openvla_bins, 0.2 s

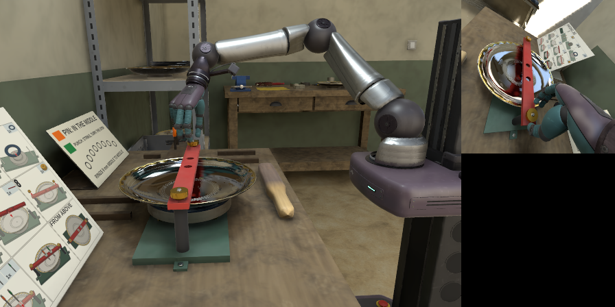R -103 -51 901, 1 96 27, -43 25 -87, 42, tips 15 18 125, 24 75 125, 6 75 125, -10 40 66, -21 39 59. Base. Camera 1147, -1 -96 -28

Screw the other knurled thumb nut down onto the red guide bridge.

128 135 130 128 128 128 86 128 128 128 128 127 128 128 127 128 128 128 128 128 128 128 128 128 128
